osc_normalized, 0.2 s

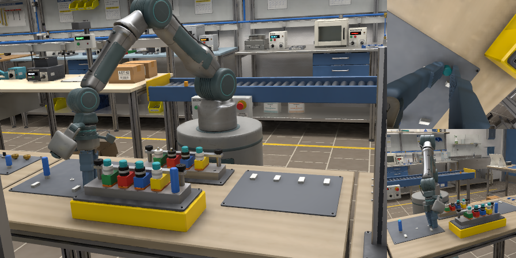R 568 -314 16, 16 2 -99, 98 10 17, 18. Base. Camera 1765 273 496, -95 -20 -25, -19 98 -6

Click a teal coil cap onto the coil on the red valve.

[-0.006, 0.013, 0.140, 0.000, 0.000, 0.000, 0.81, 0.000, 0.000, 0.000]
